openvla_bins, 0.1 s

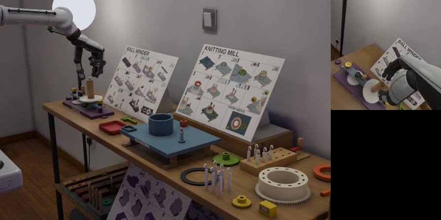R -338 -159 2101, 2 96 29, 70 -22 68, 45, tips 21 33 177, 33 99 178, 9 99 178, -14 57 94, -31 55 85. Base. Camera 638, -2 -95 -30

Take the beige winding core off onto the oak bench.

128 134 129 128 128 128 74 128 132 128 128 124 128 128 124 128 128 128 128 128 128 128 128 128 128
